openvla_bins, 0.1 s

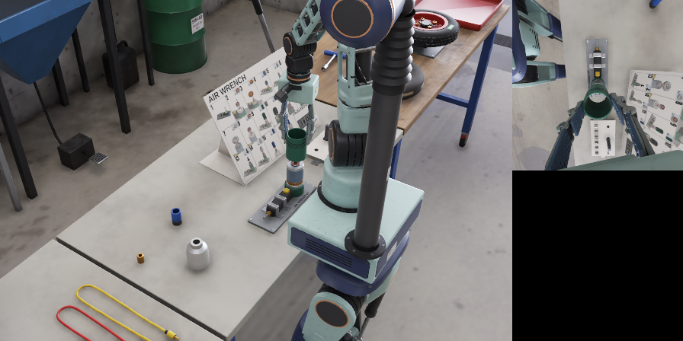R 114 -103 1692, 2 77 63, -94 -21 28, 57. Base. Camera 2029, -1 -78 -63

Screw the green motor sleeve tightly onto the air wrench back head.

127 132 131 128 128 128 88 128 128 128
